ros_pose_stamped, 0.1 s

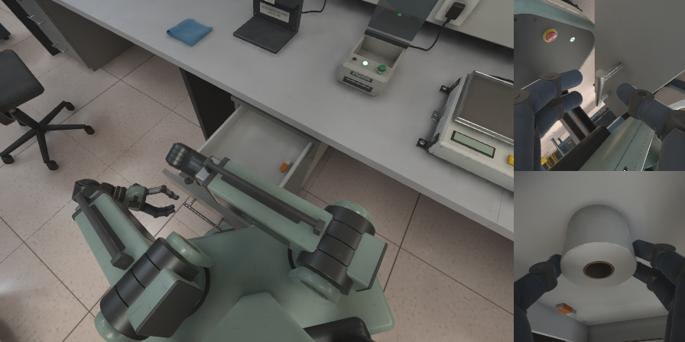R 393 55 50, 16 -34 -93, 91 42 0, 60, tips 0 -40 145, 12 37 146, -12 37 147. L 315 237 50, -12 -83 -54, 51 -52 68, 32, tips 0 25 145, 12 -24 146, -12 -24 147. Camera 21 -11 786, 44 -8 -89, -18 -98 0
right_pose: {position: {x: 0.3930, y: 0.0546, z: 0.0504}, orientation: {x: 0.528, y: 0.827, z: -0.101, w: 0.162}}
right_gripper: {position: 0.0600}
right_thumb: {thumb_x: 0.0000, thumb_y: -0.0402, thumb_z: 0.1452}
right_index: {index_x: 0.0115, index_y: 0.0371, index_z: 0.1464}
right_middle: {middle_x: -0.0115, middle_y: 0.0367, middle_z: 0.1468}
left_pose: {position: {x: 0.3154, y: 0.2371, z: 0.0497}, orientation: {x: 0.853, y: 0.208, z: -0.179, w: 0.443}}
left_gripper: {position: 0.0319}
left_thumb: {thumb_x: 0.0000, thumb_y: 0.0251, thumb_z: 0.1451}
left_index: {index_x: 0.0115, index_y: -0.0237, index_z: 0.1463}
left_middle: {middle_x: -0.0115, middle_y: -0.0239, middle_z: 0.1465}

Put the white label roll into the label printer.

right_pose: {position: {x: 0.3929, y: 0.0549, z: 0.0613}, orientation: {x: 0.528, y: 0.827, z: -0.101, w: 0.162}}
right_gripper: {position: 0.0450}
right_thumb: {thumb_x: 0.0000, thumb_y: -0.0224, thumb_z: 0.1423}
right_index: {index_x: 0.0115, index_y: 0.0232, index_z: 0.1443}
right_middle: {middle_x: -0.0115, middle_y: 0.0227, middle_z: 0.1448}
left_gripper: {position: 0.0317}
left_thumb: {thumb_x: 0.0000, thumb_y: 0.0249, thumb_z: 0.1450}
left_index: {index_x: 0.0115, index_y: -0.0236, index_z: 0.1457}
left_middle: {middle_x: -0.0115, middle_y: -0.0242, middle_z: 0.1467}
